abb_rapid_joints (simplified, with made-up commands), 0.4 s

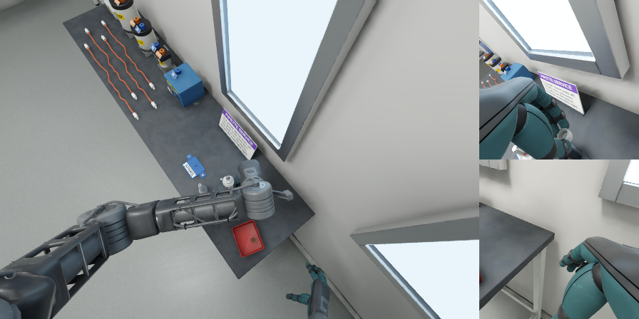R joints -56 21 -14 112 -50 -18 102, 177 -201 68, 17 38 -91, 91 -42 -1, 96, tips 15 -12 123, 21 106 124, 4 106 125, -13 107 122. L joints 23 17 -66 100 -10 -93 90, 441 34 183, 3 0 -100, -90 -44 -2, 11, tips 15 -31 124, 24 -59 126, 7 -56 125, -10 -43 56. Torso joints 556. Base. Camera 214 15 934, 35 10 -93, 27 -96 0
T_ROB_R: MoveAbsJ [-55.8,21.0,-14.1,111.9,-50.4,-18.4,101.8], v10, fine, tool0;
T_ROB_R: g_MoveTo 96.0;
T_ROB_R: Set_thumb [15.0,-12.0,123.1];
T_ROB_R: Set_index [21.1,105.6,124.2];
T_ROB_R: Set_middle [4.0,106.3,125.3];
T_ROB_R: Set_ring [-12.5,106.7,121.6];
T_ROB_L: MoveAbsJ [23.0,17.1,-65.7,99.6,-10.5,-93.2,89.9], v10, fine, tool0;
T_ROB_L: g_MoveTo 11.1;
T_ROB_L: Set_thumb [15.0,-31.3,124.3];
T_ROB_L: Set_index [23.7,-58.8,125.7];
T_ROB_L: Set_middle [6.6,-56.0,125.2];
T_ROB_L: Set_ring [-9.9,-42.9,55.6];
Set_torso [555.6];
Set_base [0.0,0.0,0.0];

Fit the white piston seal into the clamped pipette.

T_ROB_R: MoveAbsJ [-55.8,20.9,-14.1,111.9,-50.5,-18.5,101.8], v10, fine, tool0;
T_ROB_R: Set_thumb [14.9,-12.0,123.1];
T_ROB_L: MoveAbsJ [19.7,28.9,-60.9,113.7,-7.2,-95.2,86.9], v200, fine, tool0;
T_ROB_L: g_MoveTo 0.0;
T_ROB_L: Set_thumb [15.9,-46.0,119.6];
T_ROB_L: Set_index [22.0,-49.8,122.7];
T_ROB_L: Set_middle [5.7,-50.8,122.7];
T_ROB_L: Set_ring [-9.8,-43.0,55.6];
Set_base [0.1,0.1,0.0];
